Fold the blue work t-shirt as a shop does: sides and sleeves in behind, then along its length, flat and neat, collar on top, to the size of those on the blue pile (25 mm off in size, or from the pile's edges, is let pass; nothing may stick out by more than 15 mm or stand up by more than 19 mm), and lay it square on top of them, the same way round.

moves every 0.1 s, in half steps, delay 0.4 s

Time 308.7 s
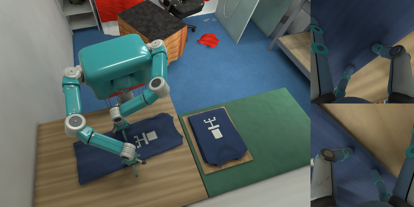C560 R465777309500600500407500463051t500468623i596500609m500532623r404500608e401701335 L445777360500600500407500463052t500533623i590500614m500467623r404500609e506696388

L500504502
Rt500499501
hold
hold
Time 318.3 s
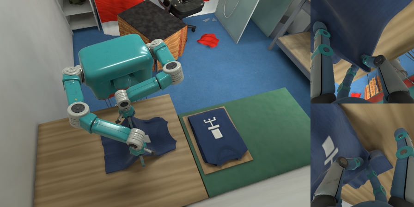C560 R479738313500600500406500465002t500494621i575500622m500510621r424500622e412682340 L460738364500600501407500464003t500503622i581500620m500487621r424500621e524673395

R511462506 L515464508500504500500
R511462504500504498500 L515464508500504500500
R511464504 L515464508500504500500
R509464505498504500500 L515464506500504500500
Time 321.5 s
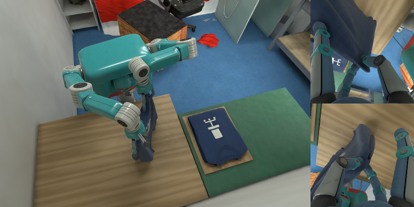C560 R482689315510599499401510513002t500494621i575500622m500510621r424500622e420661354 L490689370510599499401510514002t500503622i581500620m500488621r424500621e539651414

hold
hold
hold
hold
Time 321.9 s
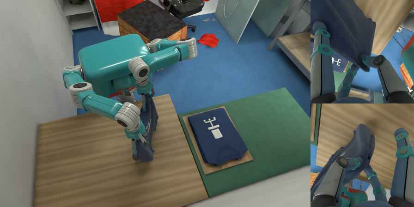C560 R482689315510599499401510513002t500494621i575500622m500510621r424500622e420661354 L490689370510599499401510513002t500503622i581500620m500488621r424500621e539651414

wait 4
R498494500500502498500 L499496504498502500500
R498494498500504498500 L501496506
R496494501500504498500 L503496504498504498500
R494494503500506498500 L504496501500506498500
R492494501499506496500 L506494499499506496500
R492494501499508496500 L508494499499506496500e497490507
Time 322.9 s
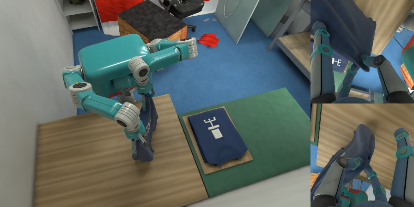C560 R482689315511599498402511514002t500494621i575500622m500510621r424500622e420661354 L490689370510599498402510514002t500503622i581500620m500488621r424500621e539651415

R492494501499510496500 L508492499499508496500e498484510
R490492503499510496500 L510490499499510494500e498486510
R488490504497512494500 L512492496499512494500
R486490502497514492500 L514492496499514494500
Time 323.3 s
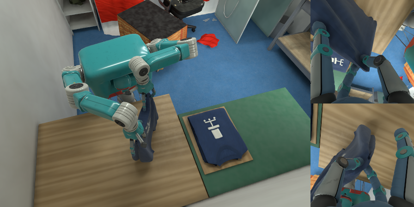C560 R481688315513599498403513518002t500494621i575500622m500509621r424500622e417660353 L491688370512599497402513518002t500503622i582500620m500487621r424500621e540651415

R486490502499516492500 L518490495497516494500e501490510
R486490504499516492500 L515488494497518494500e498482516
R485488506497518492500 L515488494497518492500e498488512
R482488505497518492500 L517488493497518490500
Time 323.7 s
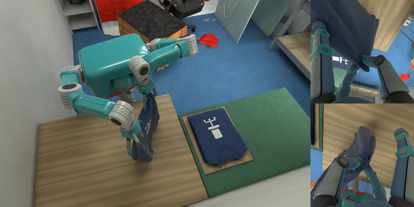C560 R478687315516598495406517528002t500494621i575500622m500509621r424500622e409657350 L494687369516599495405517527002t500503622i582500620m500488621r424500621e539648417

R484488504497518492500 L519488491497518492500
R485488506497520492500 L517488489497520492500
R485488508495520493500 L517488489495520493500
R485488508495518493500 L515488490495520493500
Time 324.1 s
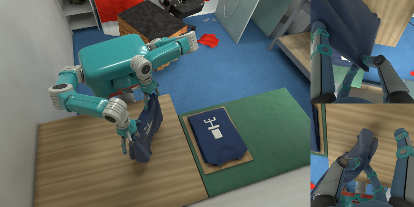C560 R476685315520597491410522538002t500494621i575500622m500509621r424500622e403656349 L497685367520598491410522538002t500503622i582500620m500488621r424500621e539646419

R485490508495518493500 L517490489495518493500
R485490508495520493500 L516490487495518493500
R485488510495520493500 L514488488495518493500
R487488510495518493500 L514488488495518493500
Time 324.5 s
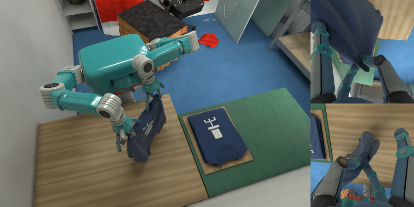C560 R473683316524596485418529550002t500493621i575500622m500509621r424500622e395653348 L501683364524596485418528550002t500503622i582500619m500488621r424500621e541646420

R487488510495518493500 L514488488495520493500
R487488510495518495500 L514488486495520495500
R488488512493520495500 L512488486493518495500
R490488512493520495500 L512488486493518493500
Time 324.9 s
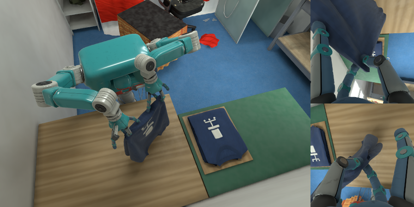C560 R470682318527594478428535560002t500493621i575500622m500509621r424500622e389650349 L505681361527594478427535559002t500503622i582500619m500488621r424500621e542647421

R490488514493518493500 L512488486493520493500
R490490512493518495500 L514488484493520495500
R490488512493518495500e488482516 L512490486493518495500
R492488513493518495500 L510490486493516495500
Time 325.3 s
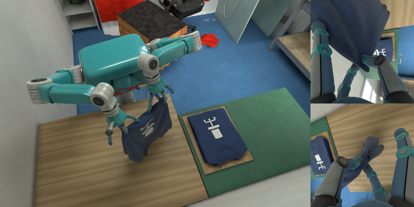C560 R467680319527591470439541568002t500493621i575500622m500509621r424500622e384648351 L508680357527591470438541567002t500504622i582500619m500488621r424500621e544647422

R492488513495516495500 L508490487493516497500
R494490511495514497500 L508490487495514497500
R495492509495514497500 L508492489495512497500
R496492511496512499500 L505492491495512497500
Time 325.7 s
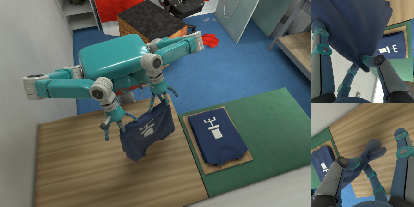C560 R465678321526588461450547573002t500493621i575500622m500509621r424500622e381645353 L511678353526589461450547573002t500503622i582500619m500488621r424500621e547648423

R495492509496510499500 L503492493496510499500
R497494509496508499500 L503492493496508499500
R497494507496506499500 L503494495498506498500
R497494507498506498500 L502496498498506498500
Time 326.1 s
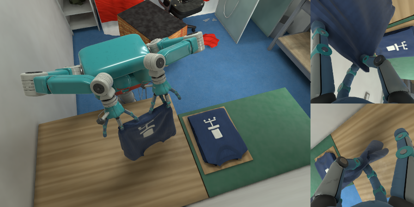C560 R464677323524586456460550576002t500493621i575500622m500509621r424500622e380642356 L513676350524586456459550576002t500504622i583500619m500488621r424500621e549650423

L500496498
L500496500
L500496502500502500500
hold
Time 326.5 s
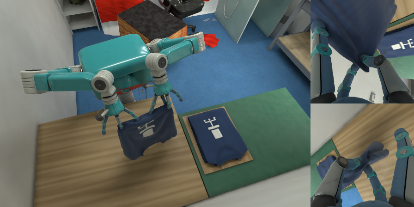C560 R464676324522585452464553577002t500493621i575500622m500509621r424500622e380641357 L514676348522585453464552577002t500503622i583500619m500488621r424500621e550650424

R500496502498502500500 L498496502
hold
R498496502
hold
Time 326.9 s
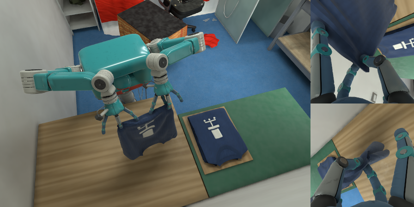C560 R463676325522585452465553577002t500493621i575500622m500509621r424500622e380640357 L514675348521585452465553577002t500503622i583500619m500488621r424500621e550651424

hold
R499496504
hold
L499496504
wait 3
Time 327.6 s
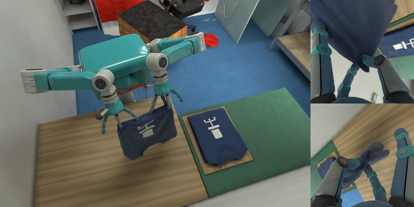C560 R463675325521585451466553577002t500493621i575500622m500509621r424500622e380640358 L514675348521585452465553577002t500503622i583500619m500488621r424500621e550651424

hold
hold
hold
B499500502
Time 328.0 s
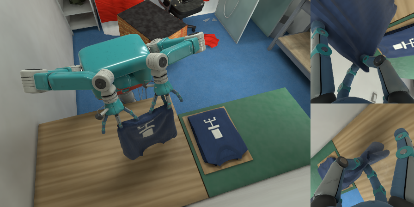C560 R463675325521585451466553577002t500493621i575500622m500509621r424500622e380640358 L514675348521585452465553577002t500503622i583500619m500488621r424500621e550651424

B497500508
B495500516
B493500524
B491501531
R501496504 L501496504 B488502538
Le499494504 B486503545
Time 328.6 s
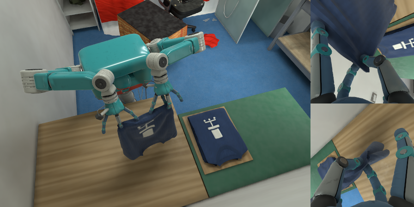C560 R464676325522585451465553577002t500493621i575500622m500509621r424500622e381640358 L515675349522585452464553577002t500503622i583500619m500488621r424500621e550650427

B484504554
B482505563
B480506573
R500498502500498500500 L500496502 B479507584
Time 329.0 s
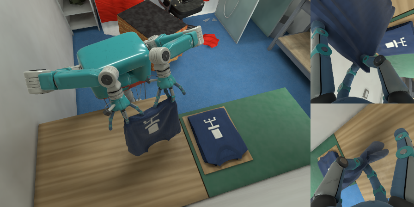C560 R471675331526585453459553574002t500493621i575500622m500509621r424500622e385640357 L520675358525585454459553574002t500503622i583500619m500488621r424500621e549650437

B478508594
R502498502 L502498502 B477509600
L500498502500498500500 B477511603
R500496502 B477513606
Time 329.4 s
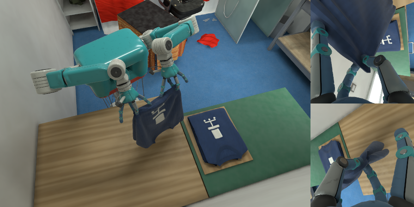C560 R481675342531585457450553568002t500493621i575500622m500509621r424500622e392640357 L525675376531585457450553568002t500503622i583500619m500488621r424500621e544650458

L500498500 B476514609
L500498502 B475516610
B475518610
B475520611
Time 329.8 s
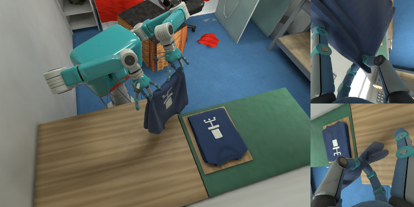C560 R495675362540585465437553556002t500493621i575500622m500509621r424500622e406640357 L532675404540585465436553556002t500503622i583500619m500488621r424500621e534650488

B475522611
B475524610
B475526607
B475529604
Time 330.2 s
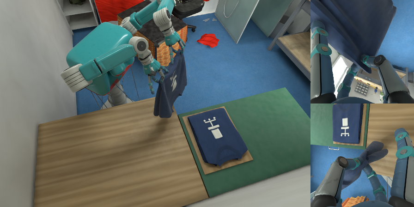C560 R508675387547585475425553539002t500493621i575500622m500509621r424500622e423640361 L534675437547585476425553539002t500503622i583500619m500488621r424500621e515650519

B476531601
B477533598
B478535594
B479537589
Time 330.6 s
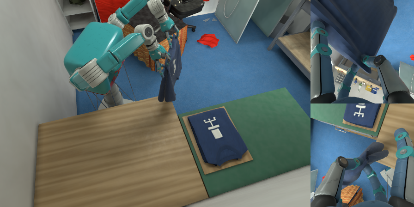C560 R515675414552585487418553520002t500493621i575500622m500509621r424500622e439640368 L528675468552585488418553520002t500503622i583500619m500488621r424500621e490650543

B480539583
B482541578
B484543572
B485544566
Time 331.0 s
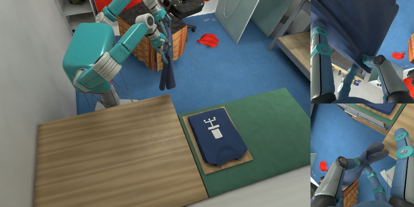C560 R516675438553585498415553503002t500493621i575500622m500509621r424500622e451640377 L518675494553585499415553502002t500503622i583500619m500488621r424500621e464650559

B486546559
B488547551
R498496498 L498496498 B491548544
L500496500 B493550530
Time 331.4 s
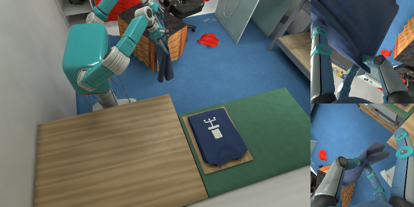C560 R514675455553585506416553490002t500493621i575500622m500509621r424500622e459640385 L507675510553585506416553489002t500503622i583500619m500488621r424500621e445650567

R502500500 B497551508
L501498494 B503552499
B510553486
L502500502500500500500 B517553478
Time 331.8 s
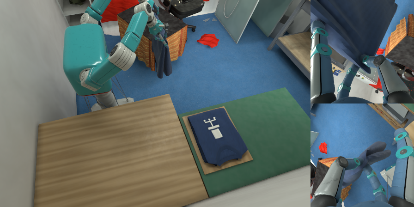C560 R513675467552584512418554481002t500493621i575500622m500509621r424500622e466640392 L500675521552585513418553480002t500503622i583500619m500488621r424500621e432650571

L502498498 B525552478
R500496498 B533552478
B540551478
Rm500464465 B547550478
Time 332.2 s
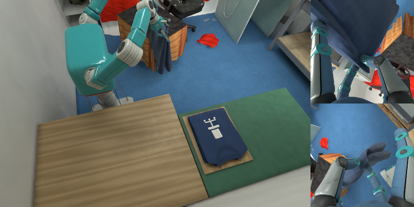C560 R516675474551584515419553476002t500493621i575500622m500509621r424500622e473640396 L500675528551585515419553476002t500503622i583500619m500488621r424500621e429650573

B552549479
B557548479
B562547479
B566546478
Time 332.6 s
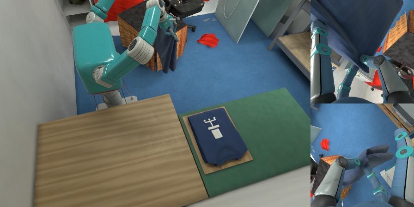C560 R530675478551585515419553476002t500493621i575500622m500509621r424500622e486640400 L514675532551585515419553476002t500503622i583500619m500488621r424500621e443650577

B568545479
B570544479
B572543478
B572541478
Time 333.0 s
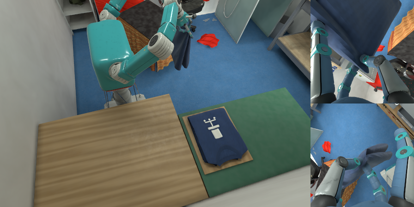C560 R553675486551585515419553476002t500493621i575500622m500509621r424500622e510640407 L537675539551585515419553476002t500503622i583500619m500488621r424500621e466650584

R498498498 B572540478
L498498498 B572539479
B569538479
B567537478
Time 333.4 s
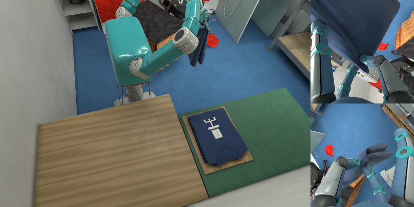C560 R582675495551585515419553476002t500493621i575500622m500509620r424500622e539640416 L566675548551585516419553475002t500503622i583500619m500488621r424500621e495650593

B564536477
B560535477
B555534478
B550533478
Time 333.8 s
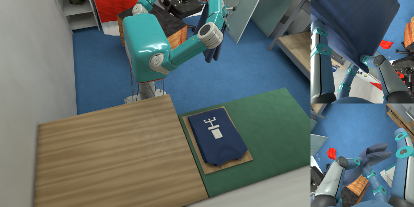C560 R613676504551585516419553475002t500493621i575500622m500509620r424500622e569640425 L596676557551585516419553475002t500503622i583500619m500488621r424500621e524650602

B545532477
B539532477
B533531477
R498496498 B526531477
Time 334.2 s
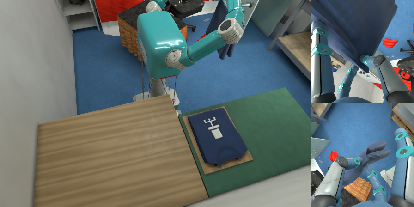C560 R638676512551585516419553475002t500493621i575500622m500509620r424500622e594640433 L621676565551585516419553475002t500503622i583500619m500488621r424500621e549650610

B519531477
B511531477
B505531476
B502530480
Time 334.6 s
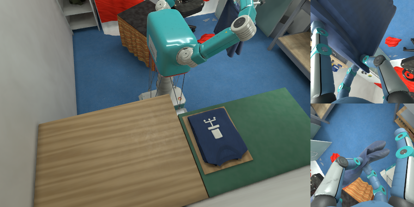C560 R654676517551585516419553475002t500493621i575500622m500509620r424500622e611640438 L637675570551585516419553475002t500503622i583500619m500488621r424500621e565650615

B503529485
B505528482
B506528471
B508528459
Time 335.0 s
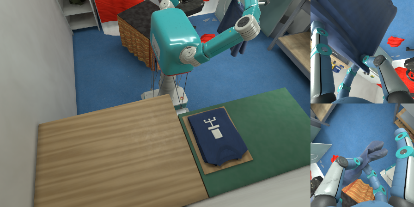C560 R659675515551585514418553477002t500493621i575500622m500509620r424500622e614640438 L644675569551585514418553477002t500503622i583500619m500488621r424500621e573650616

B509526451
R496496499 L498496498 B511525438
R499496496500502500500 L501498496500502500500 B512524432
L504498497 B513522424
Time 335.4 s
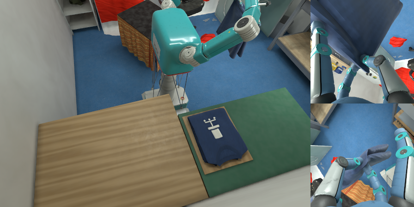C560 R661676513552585513418553480002t500493621i575500622m500509620r424500622e613640436 L647675567552585513418553479002t500503622i583500619m500488621r424500621e578650615

R500498500 B514520415
L498496498 B515518411
R500498498 B516515408
B517513404
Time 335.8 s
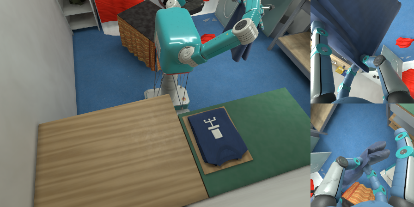C560 R664675502553585507416553488002t500493621i575500622m500509620r424500622e610640431 L656675557553585508416553488002t500503622i583500619m500488621r424500621e592650612

B518510400
R498498498 B519507398
L500498498 B520503398
B521500400
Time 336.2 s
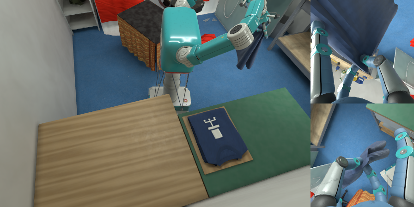C560 R667675481553585498415553503002t500493621i575500622m500509620r424500622e601640421 L669675537553585498415553503002t500503622i583500619m500488621r424500621e616650603

B522497404
B523493409
R500496498 B524490416
B524487427
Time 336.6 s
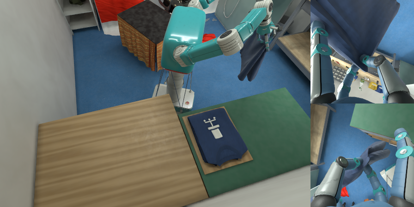C560 R664675453551585485419553524002t500493621i575500622m500509620r424500622e585640411 L679675507551585485419553524002t500503622i583500619m500488621r424500621e644650584

R500498500 B524484439
B524481442
B524479442
B523477442
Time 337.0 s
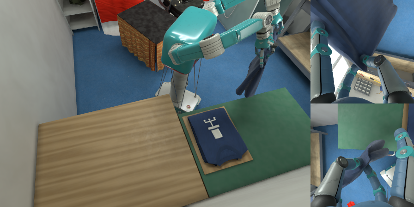C560 R650675421544585470430553548002t500493621i575500622m500509620r424500622e562640405 L681675467544585470430553548002t500503622i583500619m500488621r424500621e672650551

B522474444
Lm500536466 B521472448
B519469451
B518467454
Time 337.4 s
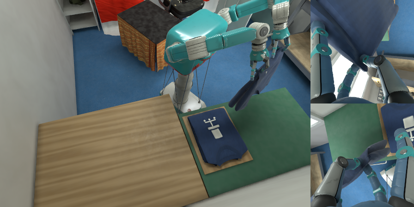C560 R635675397535585460444553563002t500493621i575500622m500509620r424500622e546640403 L677675434535585460444553563002t500503622i583500619m500488621r424500621e688650518

B517465458
B515463463
Lm500536467 B514461467
B512459472
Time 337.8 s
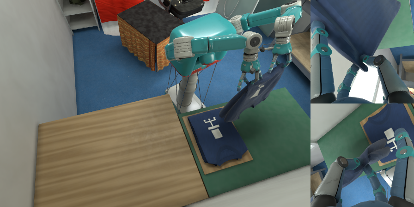C560 R617675378525585453460553574002t500493621i575500622m500509620r424500622e532640404 L666675405525585453460553574001t500503622i583500619m500488621r424500621e696650484

B510457477
B508455483
R500496502 B507454488
B505452494
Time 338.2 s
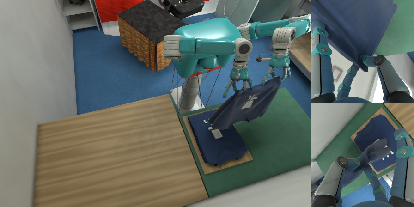C560 R600675366516585449474553581002t500493621i575500622m500509620r424500622e521640407 L653675383516585449474553581001t500503622i583500619m500488620r424500621e697650456

B504451500
B504450502
L501496506 B503450502
hold
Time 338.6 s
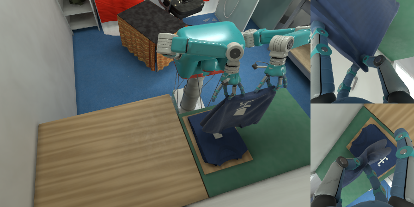C560 R587675360510585448484553583002t500493621i575500622m500509620r424500622e514640411 L642675370510585448484553583001t500503622i583500619m500488620r424500621e695650437

hold
hold
hold
hold
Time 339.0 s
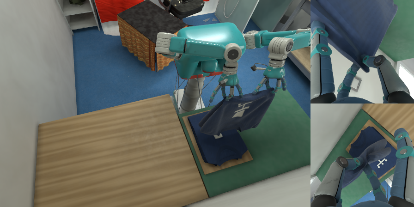C560 R587675358510585448485553583002t500493621i575500622m500509620r424500622e514640410 L642675369510585448485553583001t500503622i583500619m500488620r424500621e695650435

hold
hold
hold
hold
